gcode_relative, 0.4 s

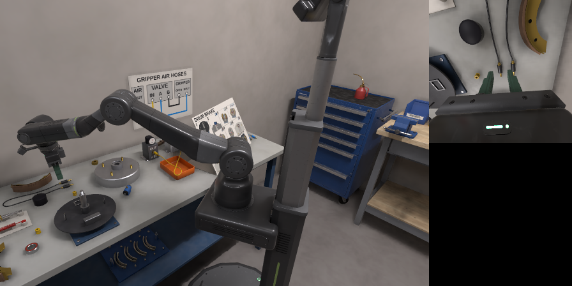R 785 137 933, -3 -6 -100, 82 -57 0, 30. Base. Camera -117 801 1568, 28 -85 -45, -94 -33 4

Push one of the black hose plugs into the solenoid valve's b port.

G91 G1 X-6.9 Y-7.5 Z-36.3 A-0.1 B0.1 C2.0 S30.4
